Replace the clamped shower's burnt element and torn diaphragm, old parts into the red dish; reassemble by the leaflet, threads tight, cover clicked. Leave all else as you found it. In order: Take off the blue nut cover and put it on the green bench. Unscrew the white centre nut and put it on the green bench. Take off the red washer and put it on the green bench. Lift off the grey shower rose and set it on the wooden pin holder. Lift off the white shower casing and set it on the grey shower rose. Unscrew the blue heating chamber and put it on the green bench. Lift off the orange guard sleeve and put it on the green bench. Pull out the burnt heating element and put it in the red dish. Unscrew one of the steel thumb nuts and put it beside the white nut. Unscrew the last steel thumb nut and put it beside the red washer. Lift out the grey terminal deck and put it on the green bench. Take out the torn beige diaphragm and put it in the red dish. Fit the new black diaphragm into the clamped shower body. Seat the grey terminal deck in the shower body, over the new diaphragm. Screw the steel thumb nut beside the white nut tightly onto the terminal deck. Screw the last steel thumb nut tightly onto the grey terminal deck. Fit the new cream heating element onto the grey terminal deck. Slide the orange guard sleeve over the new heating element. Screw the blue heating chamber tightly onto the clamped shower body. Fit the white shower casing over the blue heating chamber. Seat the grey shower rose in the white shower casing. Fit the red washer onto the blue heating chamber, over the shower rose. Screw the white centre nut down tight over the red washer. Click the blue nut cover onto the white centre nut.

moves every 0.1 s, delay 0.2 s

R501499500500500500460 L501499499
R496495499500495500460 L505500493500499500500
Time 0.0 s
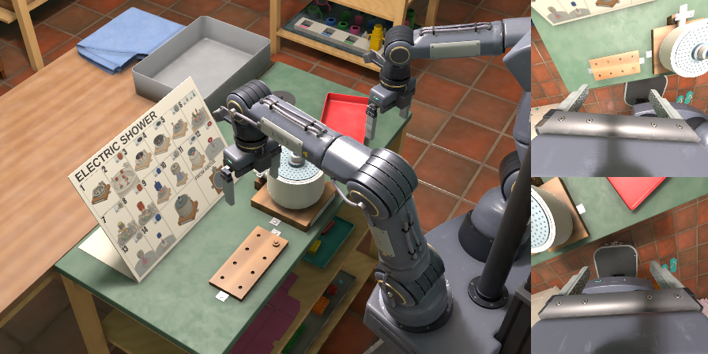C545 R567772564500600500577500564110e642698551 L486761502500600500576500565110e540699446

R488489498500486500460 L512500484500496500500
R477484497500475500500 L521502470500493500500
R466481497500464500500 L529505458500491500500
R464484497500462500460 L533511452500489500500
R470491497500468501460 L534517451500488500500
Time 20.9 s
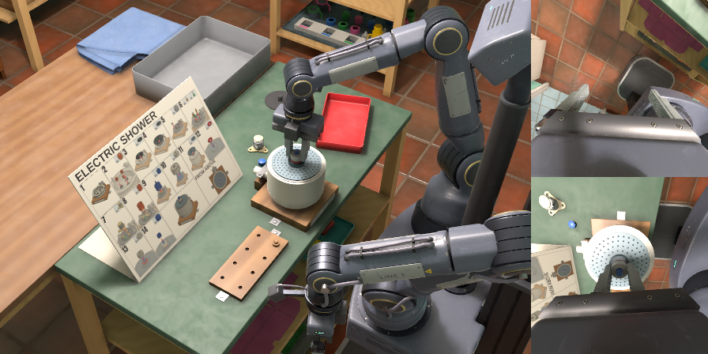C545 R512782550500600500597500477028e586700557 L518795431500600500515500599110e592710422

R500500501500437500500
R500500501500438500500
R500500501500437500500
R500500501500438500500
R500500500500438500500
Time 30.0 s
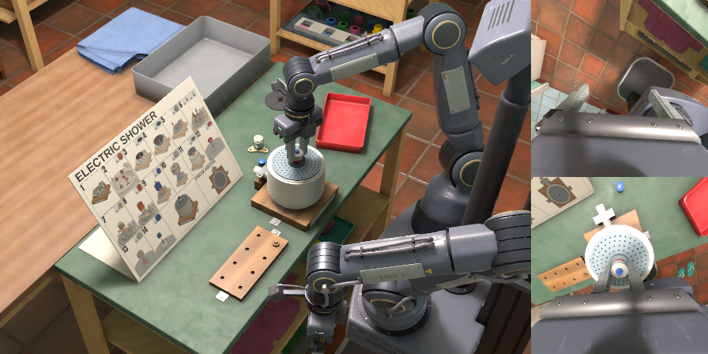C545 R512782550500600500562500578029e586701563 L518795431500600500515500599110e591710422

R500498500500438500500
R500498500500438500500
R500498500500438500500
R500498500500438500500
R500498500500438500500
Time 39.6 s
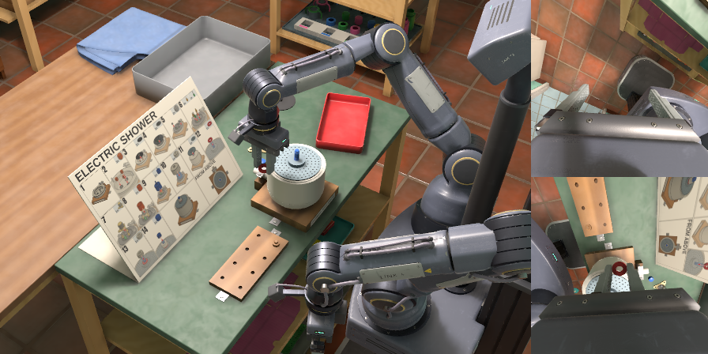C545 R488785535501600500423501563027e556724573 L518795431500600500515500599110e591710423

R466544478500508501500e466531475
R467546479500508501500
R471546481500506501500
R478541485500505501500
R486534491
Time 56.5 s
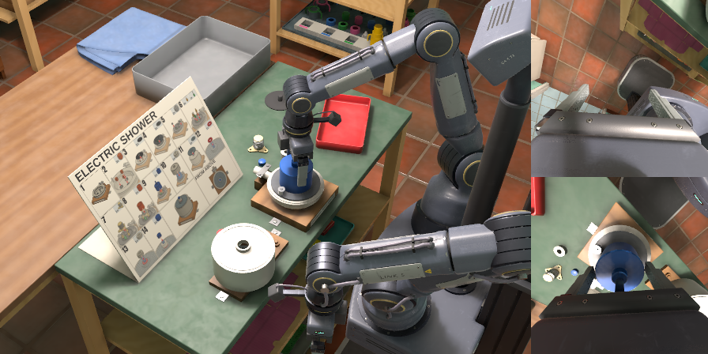C545 R512794550500600500521500402082e582701556 L518795431500600500515500599110e592710423

R501499500500500500490
R501499500500500500490
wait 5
R500499500500476500500e500499499
R500499500500452500500
R500499500500439500500
R501499500500439500500
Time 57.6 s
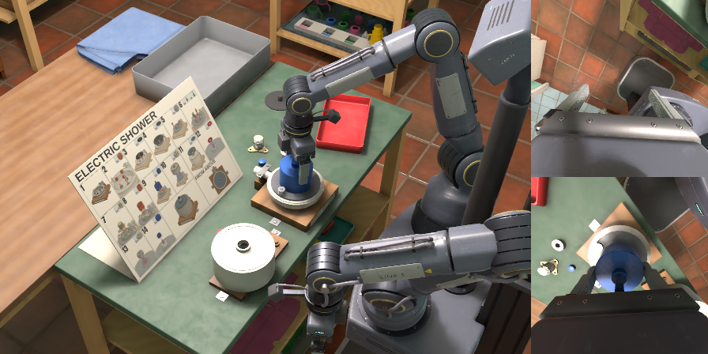C545 R512794550500600500551500414081e582701557 L518795431500600500515500599110e591710423

R501499500500440500500
R501499500500440500500
R501499500500439500500
R501499500500439500500
R501499500500440500500
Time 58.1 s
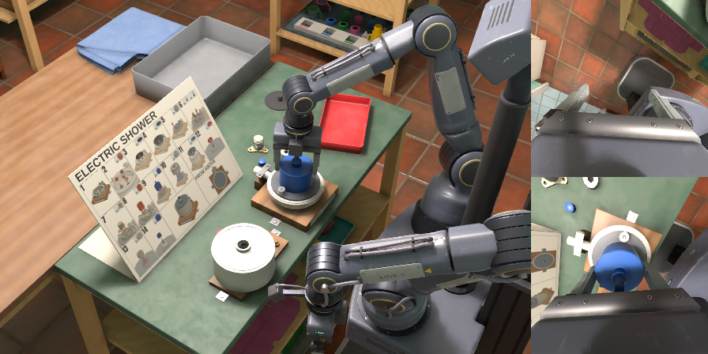C545 R512794550500600500600500495081e582702562 L518795431500600500515500599110e591710423

R501499500500441500500
R501499500500440500500
R501499500500440500500
R501499500500440500500
R501499500500439500500
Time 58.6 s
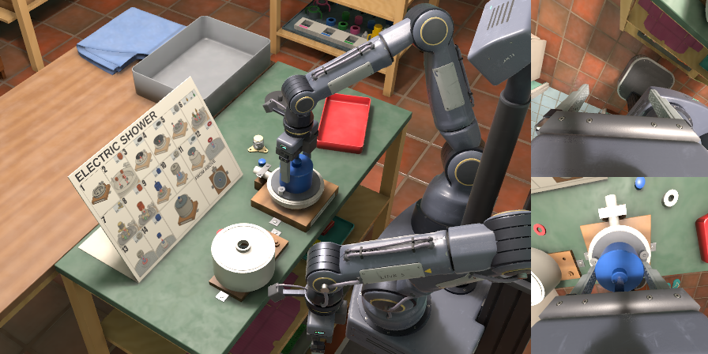C545 R512794550500600500543500590081e581705570 L518795431500600500515500599110e591710422

R501499500500440501500
R501499500500439501500e498509516
R501499500500439500500
R501499500500440501500
R501499500500439501500
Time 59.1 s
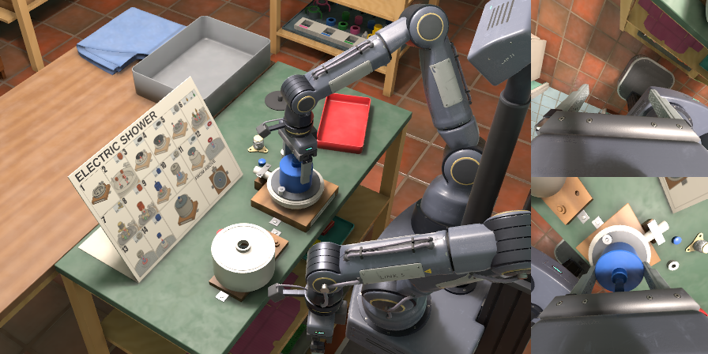C545 R512794550500600500440500580081e580709578 L518795431500600500515500599110e591710422

R501499500500440501500
R501499501500441501500
R501499501500439501500
R501499501500440501500e496513516
R501499501500440501500
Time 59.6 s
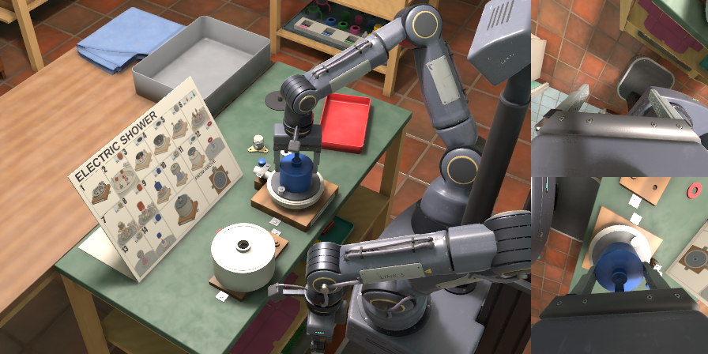C545 R512794550500600500401500484081e579714584 L518795431500600500515500599110e592710422

R500499501500440501500
R500499500500439501500
R500499500500439501500
R500499500500439501500e493520517
R500499500500440501500
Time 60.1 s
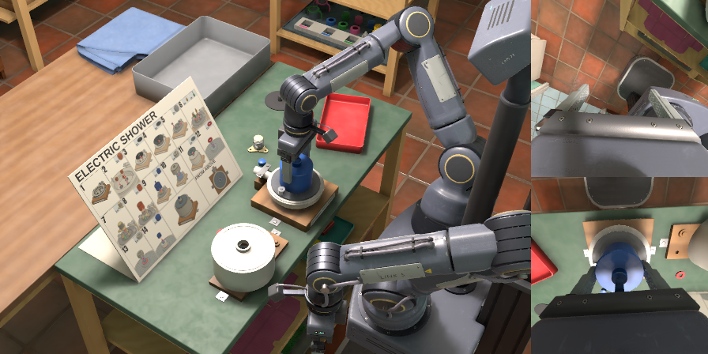C545 R512794550500600500468500405081e576721592 L518795431500600500515500599110e591710422

R500499500500444501510
R500499500500463501500
hold
R500500500500498501500
hold
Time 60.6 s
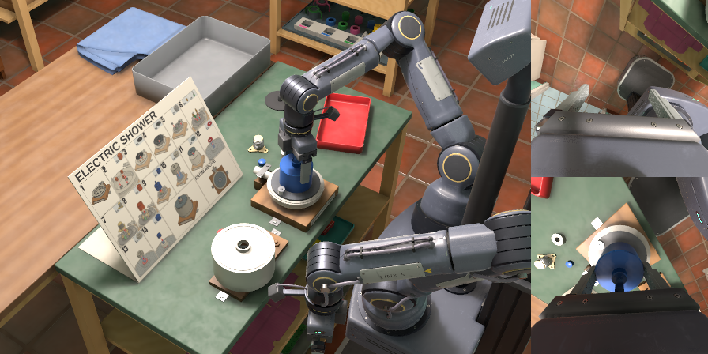C545 R512794550500600500542500409084e574728597 L518795431500600500515500599110e591710422

R502500500500500500500
hold
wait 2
R501499500500524500500e502496497
R501499500500548500500
R500499500500560500500
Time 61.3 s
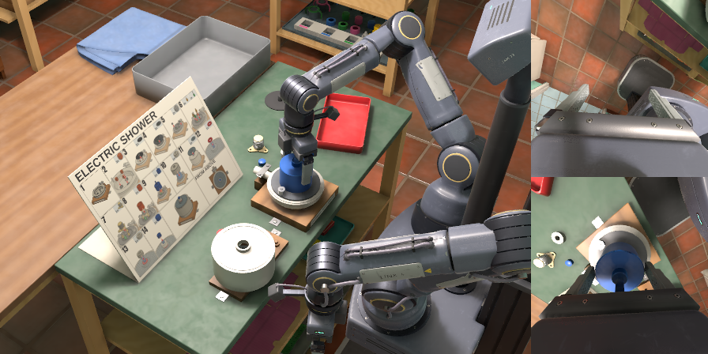C545 R512794550500600500540500408091e574727597 L518795431500600500515500599110e591710423

R500499499500560500500
R501499500500560500500
R501499500500560501500e506487489
R501499500500560501500
R501500500499561500500
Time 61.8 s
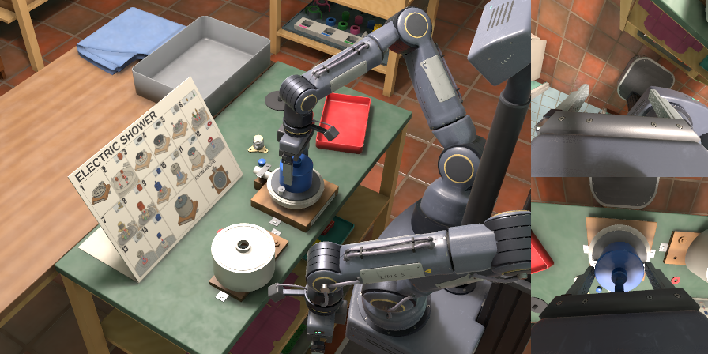C545 R512794550500600500448500414091e577721591 L518795431500600500515500599110e592710423

R501499499499561500500
R501499500500560500500
R501499500500559500500
R501499500500559500500
R501499500500560500500
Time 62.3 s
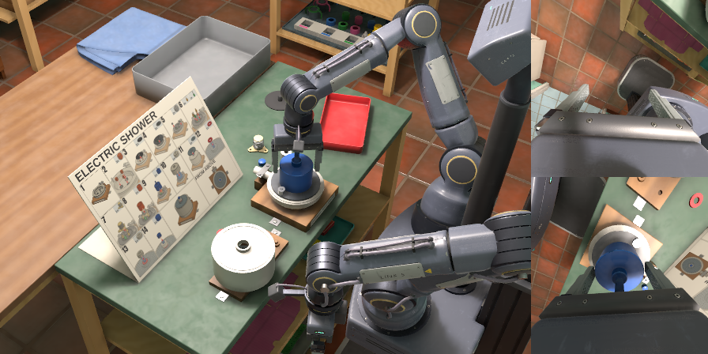C545 R512794550500600500401500517091e580713583 L518795431500600500515500599110e592710422

R501499500500561500500e502492489
R501500500500560500500
R501500500499560500500
R500499500500560500500
R501499500500561500500
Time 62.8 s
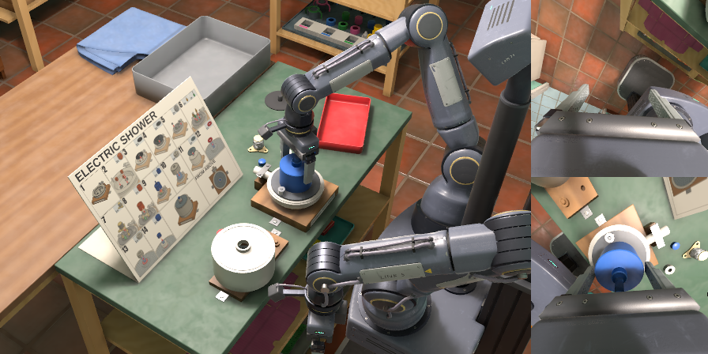C545 R512794550500600500468500595091e581708576 L518795431500600500515500599110e591710423

R501499499500561500500
R501500500500560501500
R501499500500560500500
R501499500500560500500
R500499500500561500500
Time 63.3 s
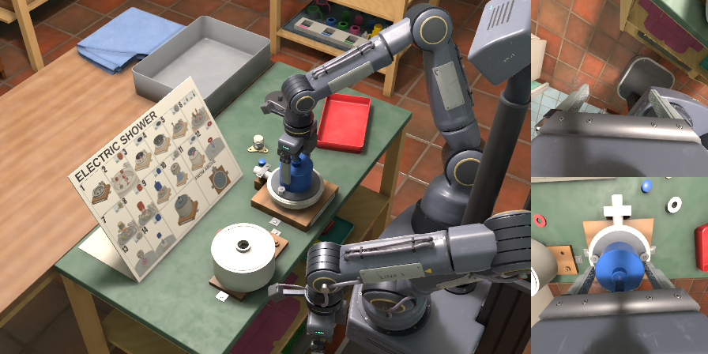C545 R512794550500600500568500573091e582705568 L518795431500600500515500599110e591710423

R501500500500560501500e501496490
R501500500500559501500
R501499501499561500500
R501499500499561500500
R501500500500560500500
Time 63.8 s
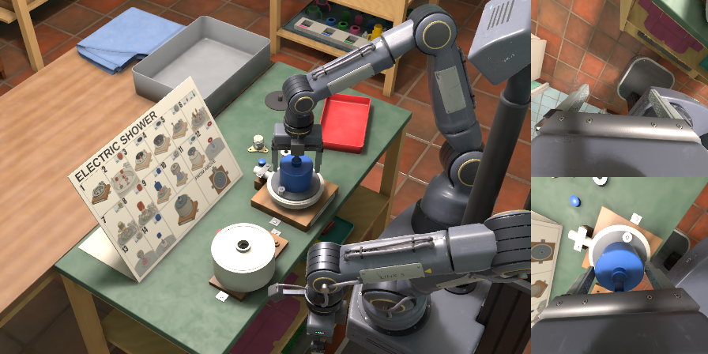C545 R512794550500600501599500484091e582703563 L518795431500600500515500599110e591710423

R501500500500559500500
R501499500500555500460
R501499500500536500460
R501499500500515500460
hold
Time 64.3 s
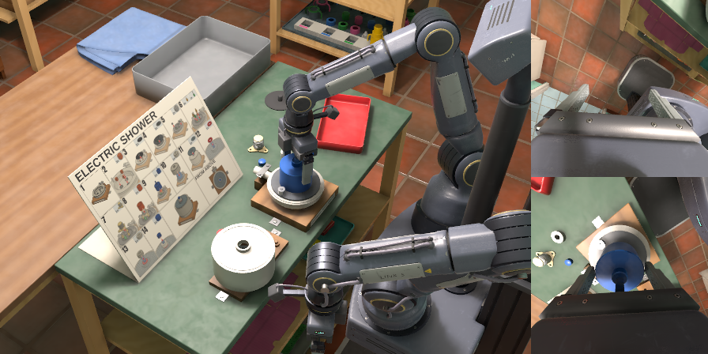C545 R512793550500600500527500404091e582701555 L518795431500600500515500599110e591710422

R501500500500500500460
R501500500500500500490
R501500500500500500490
R501500500500500500490
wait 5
R501499500500476500500
R501499500500451500500
R501499500500440500500
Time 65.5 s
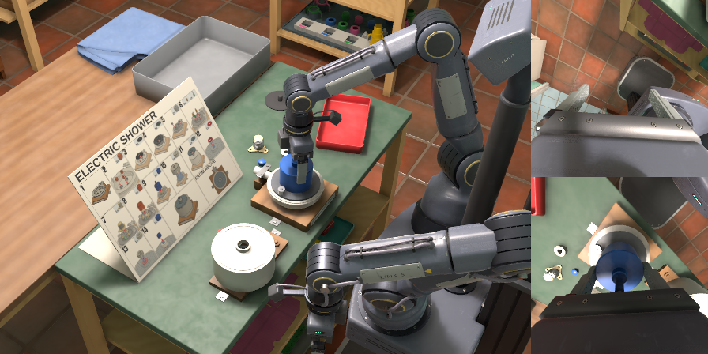C545 R512793550500600500524500403081e582701556 L518795431500600500515500599110e591710422

R501499500500440500500
R501499500500441500500
R501499500500440501500
R501499500500439501500
R501499500500439501500
